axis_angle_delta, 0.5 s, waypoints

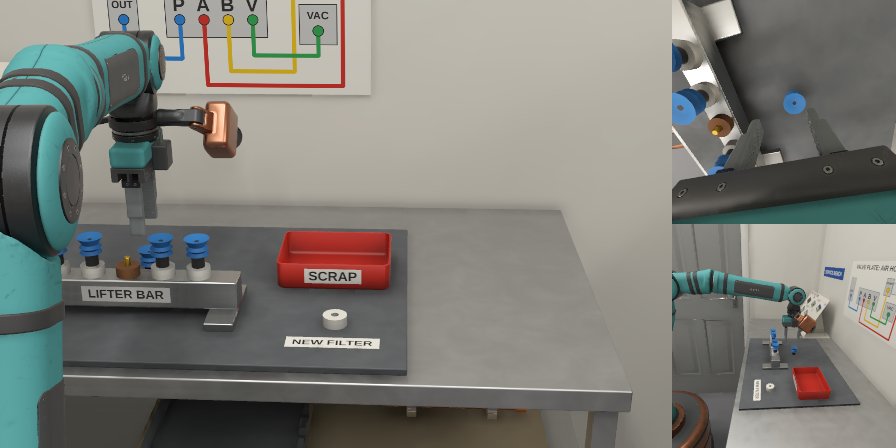R 715 313 105, 0 0 -100, 94 35 0, 55. Camera -323 -476 616, 84 39 -38, 42 -91 -1

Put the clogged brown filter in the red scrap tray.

position: -8.3 -3.1 2.3; rotation: 0.48 -0.44 0.76 0.7
